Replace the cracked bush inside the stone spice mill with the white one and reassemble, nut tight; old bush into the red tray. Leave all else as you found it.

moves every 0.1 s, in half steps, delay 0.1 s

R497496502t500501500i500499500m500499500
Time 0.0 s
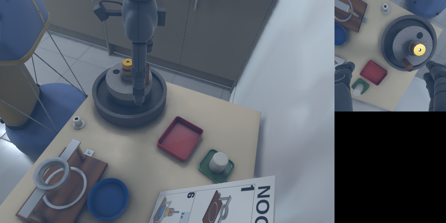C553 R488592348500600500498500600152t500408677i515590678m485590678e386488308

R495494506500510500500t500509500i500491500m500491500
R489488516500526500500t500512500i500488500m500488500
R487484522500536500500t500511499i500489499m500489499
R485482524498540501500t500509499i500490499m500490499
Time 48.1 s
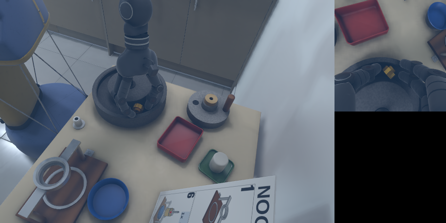C553 R486627346503594467415485450039t500468676i515530678m485530678e408490319

Rt500503500i500499500m500498500
Rt500506499i500496500m500496499
Ri500498499m500497498
Rt500505499i500495499m500495499
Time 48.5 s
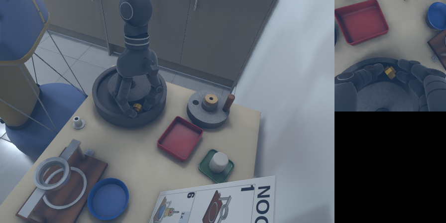C553 R486627346503594467415485450028t500474676i515526678m485525678e408490319

Ri500497500m500497500
Rt500501500i500499500m500498500
Rt500501500
Rt500502500m500497500
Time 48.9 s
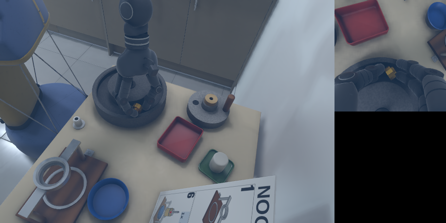C553 R486627346503594467415485450024t500476676i515522677m485524678e408489319

Ri500499500
hold
R497498502t500503499m500496499
Ri500499500
Ri500499500
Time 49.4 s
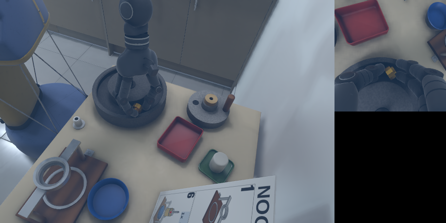C553 R486627346503594467415485450024t500476676i515522677m485523678e408489320

Rt500504499i500498500m500495499
hold
Rt500505499m500494499
R500492503i500498499m500493498
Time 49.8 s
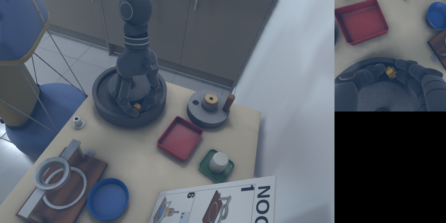C553 R486627346503594467415485450022t500477676i515520677m485523678e408489320

R500484503t500505498
R498476501t500506498i500497499m500492497
R497470502t500505499i500499500m500493498e490498493
R498468501t500502500i500501501m500494499
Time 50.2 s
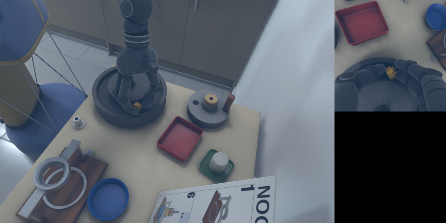C553 R486625346503594467415485450021t500478676i515518676m485523678e406488320

R500470503t500503499i500501501m500494498
R500478503t500504498m500493498
Rt500505498i500499500
Rt500506498m500493498
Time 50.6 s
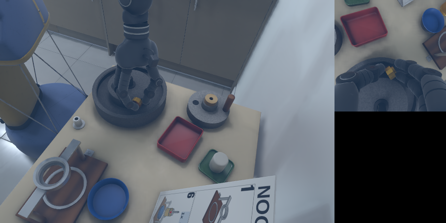C553 R486620346503594467415486450021t500477676i515519677m485523678e404487320

Ri500498499m500492497
Rt500506498
hold
R498492497499504498500
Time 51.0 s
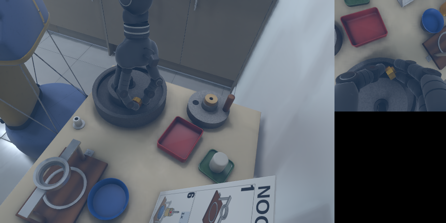C553 R486620346503594467415485450020t500477676i515517677m485523678e404487320

R501484484499520498500
R506480468500534500500
R508482454500538500500
R509488446498538501500
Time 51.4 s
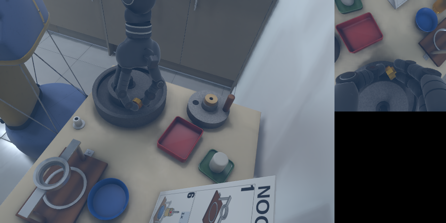C553 R487618342499594467409486461020t500477676i515517676m485523678e404487320

R508494441498540501500
R511498442500540500500
R510504440499538498500
R509508443497538500500
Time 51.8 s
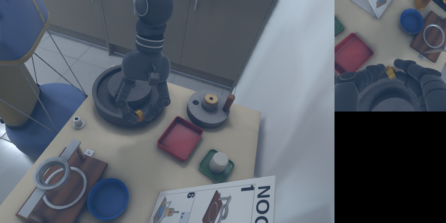C553 R489617330489594469402485489020t500477676i515517676m485523678e406489318

R509514446498538501500e526522498
R508520448498538501500e526514508
R507528450499538498500e527520502
R505536456499538498500e530534490
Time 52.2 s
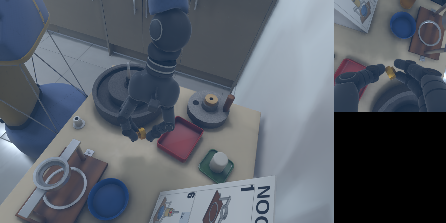C553 R491621317481594473403485517020t500477676i515517676m485523678e410493318

R503544465499538498500e533546480
R502548476497534500500e533550480
R502544489499524498500e528542484
R500536497499514498500e522534489
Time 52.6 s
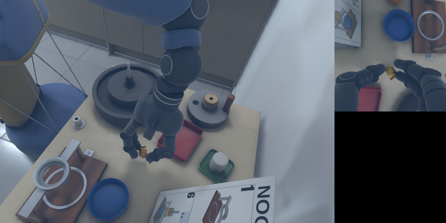C553 R492630309474594479411485543020t500477676i515517676m485523678e415500315

R498522501e515524494
R497512502e510516497
R497502502
hold
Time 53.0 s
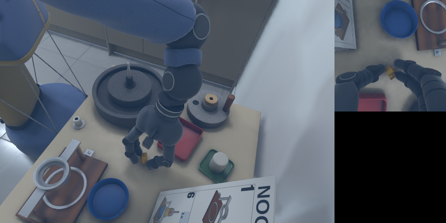C553 R492636309473594480414486549020t500477676i515517676m485523678e418504314

hold
R498498501
R498500501t500504499m500494498
Rt500501500m500498500
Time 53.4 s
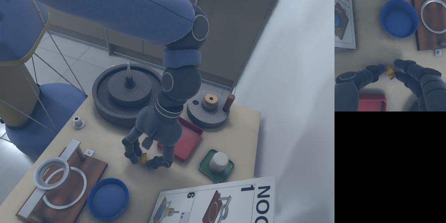C553 R492637309473594480414486548020t500477676i515517676m485523678e417504313

Rt500499500i500501500m500501500
Rt500498500i500502500m500502500
Rt500497500i500504500m500503500
Rt500496500i500505500m500504500
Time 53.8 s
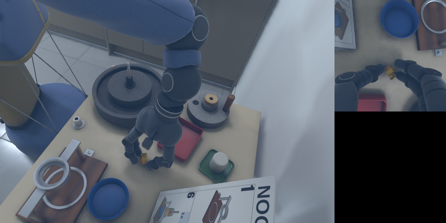C553 R492637309473594480414486548023t500476676i515518676m485525678e418504313

Rt500494500i500509501m500506500
Ri500508501m500504500
Ri500506501m500502500
Ri500504501
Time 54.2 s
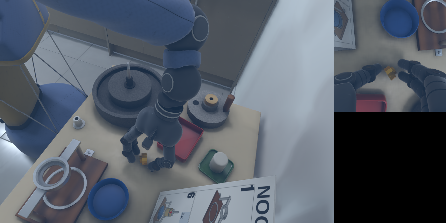C553 R492637309473594480414486548036t500470677i515526677m485530678e418504313

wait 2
R498496504
R499492516
R499490528
R498488534
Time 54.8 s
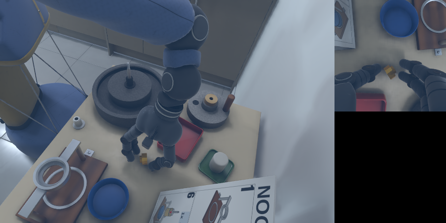C553 R492637310473594480414486548038t500469677i515529678m485530678e418504314

R497488530
R499492518
R499496508
hold
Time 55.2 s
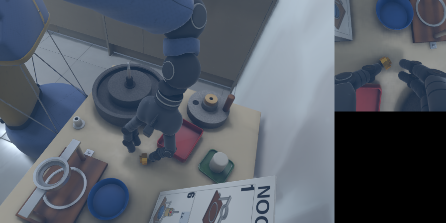C553 R492636315473594480414486548038t500469677i515529678m485530678e418503316

hold
R491492502
R487490502
R484490502
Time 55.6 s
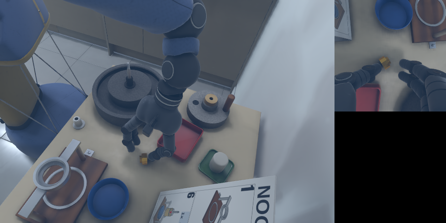C553 R491635315473594480414486548038t500469677i515529678m485530678e418503315

R484490499
R483490498
R483490501
R483490501
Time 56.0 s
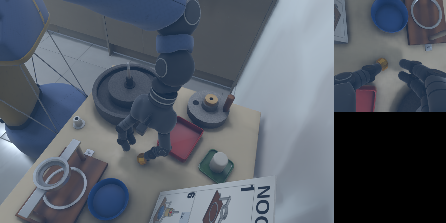C553 R488634315473594480414486548038t500469677i515529678m485530678e415502314

R483490501
R484488499
R484488499
R484486499
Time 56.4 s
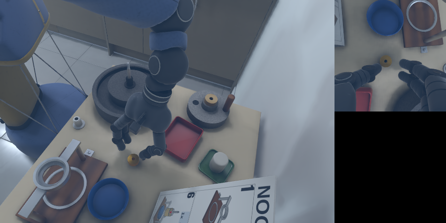C553 R486633315473594480414486548038t500469677i515529678m485530678e412500312

R486482501e496486508
R488480501e499478518
R492480503e502480519
Re503492510
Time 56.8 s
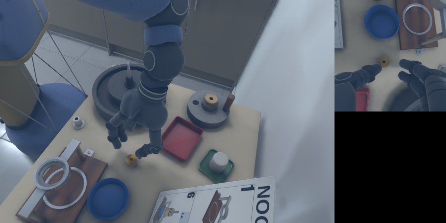C553 R483629314473594480414486548038t500469677i515529678m485530678e409497314

hold
hold
R498496501
R498492501502502499500t500504500i500496500m500495500
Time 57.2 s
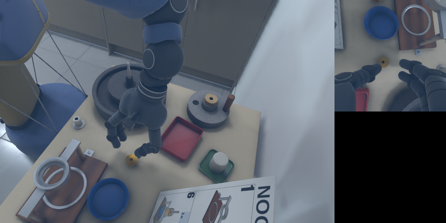C553 R483629314473594480414486548038t500469677i515529678m485530678e409495315

R498474504504512492500t500502500i500499500m500498500
R496452508506522485500t500505499i500496499m500495499
R491426522508528481500t500501500i500499500m500499500
R490410540509530478500t500503499i500498499m500497499e425476477
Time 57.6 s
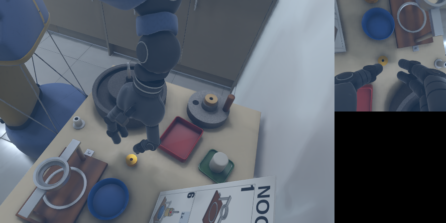C553 R482622315478597486418490557031t500473676i515526678m485526678e403494311

R492410562509530478500t500501500i500499500m500499500e427464493
R490418580508528481500t500502500m500498500
R487430592508528481500t500504499i500497500m500497499
R488444597508526481500t500500501i500500501m500500501
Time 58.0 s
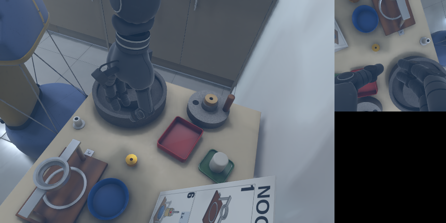C553 R481605330491599495431498573028t500474676i515525677m485524678e386488308

R487456602508520487500
R488464610505512494500m500502501
R489474611503504498500t500499500
R489486604e527502509
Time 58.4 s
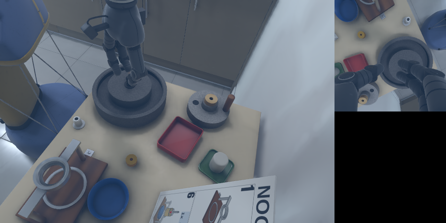C553 R479596351500600499441501581028t500474677i515525678m485525679e380486307

R491502577e530516497
R493512548
R495510524
hold
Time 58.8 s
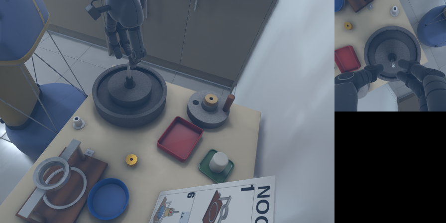C553 R478597365500600499441501581029t500474677i515525678m485525678e385486309

hold
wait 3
R500498503
R500500503
hold
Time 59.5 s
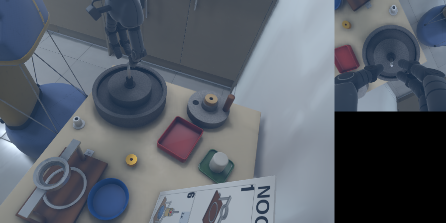C553 R478597366500600500441500581029t500474677i515525678m485525678e385486309

R497498502
hold
hold
R498512501
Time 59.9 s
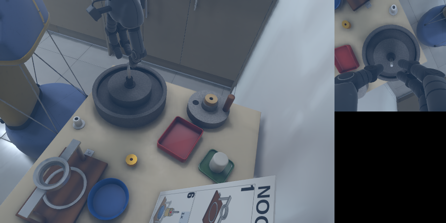C553 R478597366500600500441500581029t500474677i515525678m485525678e386486309

R497530502
R497552502
R498564501
R498566501
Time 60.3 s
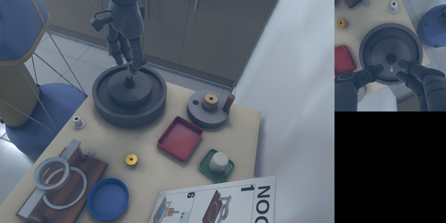C553 R478606366500600500441500581029t500474677i515525678m485525678e388489308

R497558502
R497542502
R498528501t500504500i500495500m500495500
R497512502t500512500i500488500m500488500
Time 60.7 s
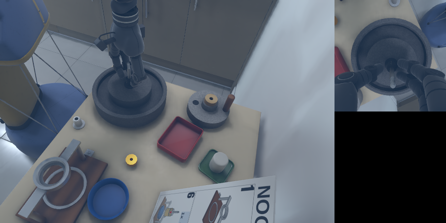C553 R478617366499600500441500581029t500474677i515525678m485525678e393493306

R497504502t500503499i500497499m500497499
Rt500502500i500497500m500497500
Rt500501500i500499500m500498500
Rt500505499i500496499m500495499
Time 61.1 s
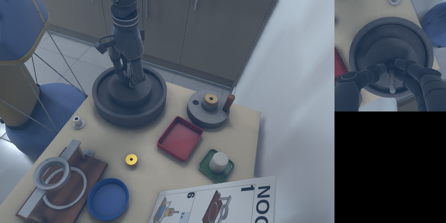C553 R478619366500600500441500581017t500480676i515519678m485519678e394494306

Rt500506498i500495498m500494498
Rt500499500i500499500m500499500
Rt500502499i500498500m500497499
Rt500504499i500497500m500496499
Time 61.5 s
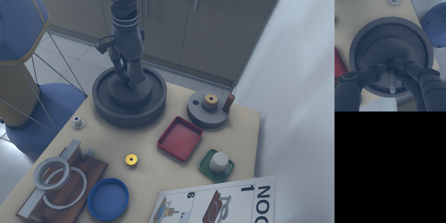C553 R478619366500600500441500581013t500481676i515517678m485517678e394494306

Ri500497499
R498494501
R498482501
R498464501
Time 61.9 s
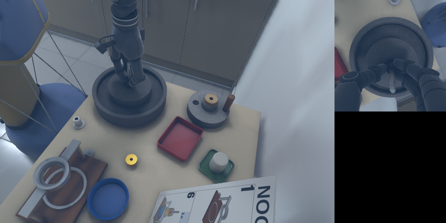C553 R478618366500600500441500581011t500482676i515516678m485516678e393494306

R498438501e480486500
R500416503
R500400503500504500500
R501394502500510500500
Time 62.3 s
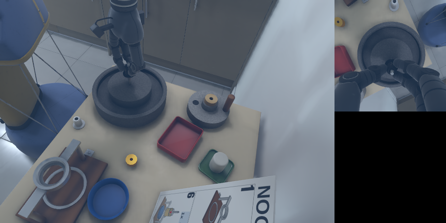C553 R478605366500600500441500581011t500482676i515516678m485516678e389491307

R510404490498520501500
R523422480498532501500
R542450463498538501500
R558478448500540500500
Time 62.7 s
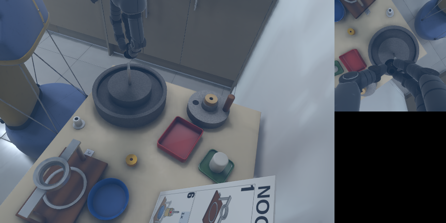C553 R480588364500600500453500588011t500482676i515516678m485516678e383483312

R569506435500540500500e542522499
R574522432497540500500e550530497
R572536433497540500500e556534498
R572544436499540498500
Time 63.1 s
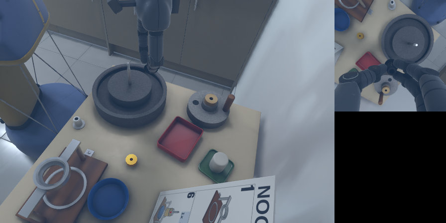C553 R496588349499600501484499599011t500482676i515516678m485516678e391485313

R569552435499540498500
R566558438496540498500
R560560444496538498500
R554560449498538497500
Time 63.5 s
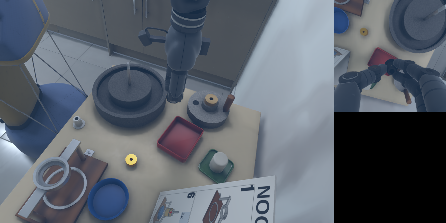C553 R511600335499600500513500599011t500482676i515516678m485516678e403493313

R538550464498540497500
R521538479499538498500
R510518493499524498500
hold
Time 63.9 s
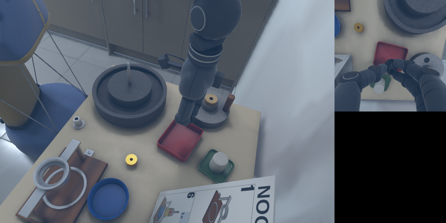C553 R518610328499600500539500592011t500482676i515516678m485516678e411500312

R497498502
hold
hold
hold
R497496502500458500500e504484515
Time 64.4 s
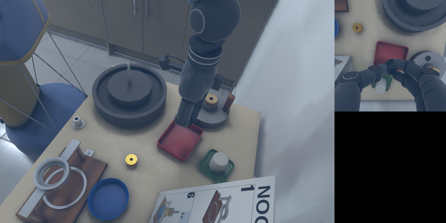C553 R519610328500600500541500591011t500482676i515516678m485516678e411501311

R497496502502414499500
R498494504502396499500
R498496501500398500500
R498496501499398498500
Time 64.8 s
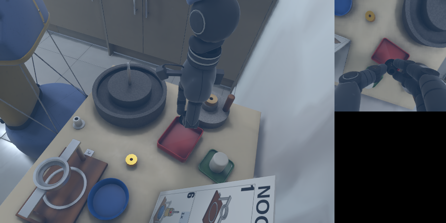C553 R518610328500600500493500600011t500482676i515516678m485516678e410496315

R498496501500396497500
R499502496502414499500
R505514486500452500500e516518495
R507530482500484500500e520550467
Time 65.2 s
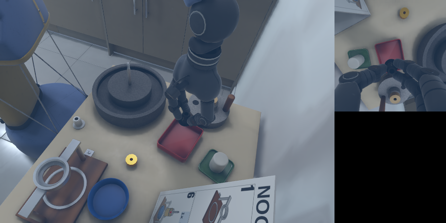C553 R519611327500600500429500571011t500482676i515516678m485516678e410490321

R505546484500496500500e520572447
R502558489499496498500e521570451
R498572497499494498500e522558466
R496574505e524548479
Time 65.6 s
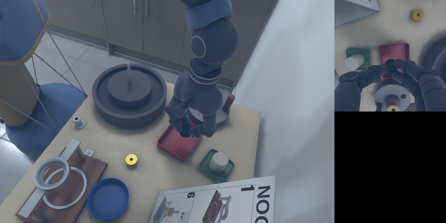C553 R520618324500600500424500565011t500482676i515516678m485516678e413501312

R498564504
R497548502500500500500
R497528502
R497512502
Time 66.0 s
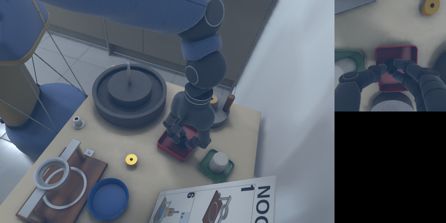C553 R520635324500600500422500563011t500482676i515516678m485516678e416508309

R498502501
Rt500503499
Rm500497499
hold
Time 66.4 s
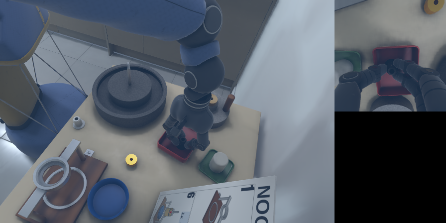C553 R520637324500600500422500563011t500482676i515516678m485516678e417509309

R497498502t500501500i500499500m500498500
R495496504t500501500i500499500m500499500
R495494504t500499500i500501500m500501500
R495494504t500497500i500503500m500503500
R495492504t500500499i500501500m500501500
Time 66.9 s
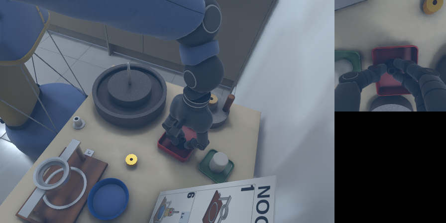C553 R520637324500600500422500563013t500481676i515516678m485517678e416509309

R497490502t500499500i500502500m500502500
R498480501t500495500i500506500m500506500
R498464501t500494500
R495440504t500495500i500505500
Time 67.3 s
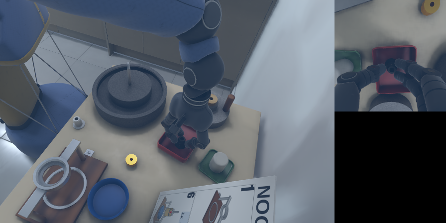C553 R519634324500600500422500563020t500478676i515520678m485521678e416508309

R486418505500504500500
R470406507500508500500
R446412511500508500500i500501500
R424430515500508500500e437480473
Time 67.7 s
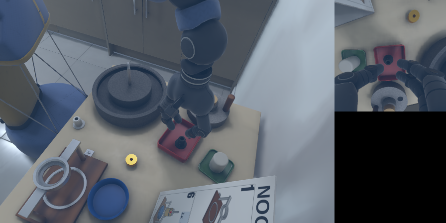C553 R515618325501600500425500566027t500475676i515524678m485524678e409501310

R406454519498508501500e428492462
R396476521500508503500
R390492523500508503500
R389504522501508502500e421508459
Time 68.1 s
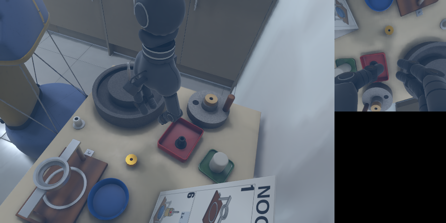C553 R495609329501600500428501570027t500475676i515524678m485524678e392498302

R389514522501508502500e423500471
R389522522500508503500e427510467
R391528522500508503500e433524461
R393534521501508502500e432512474
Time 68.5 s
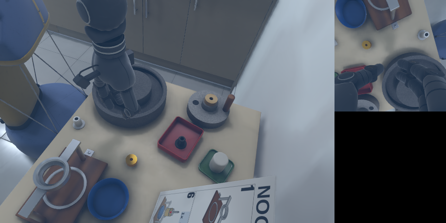C553 R472613333501600499433501574027t500475676i515524678m485524678e375498295

R396538521501508502500e433510478
R397540523500508503500
R405544520501506502500
R421542515501506502500
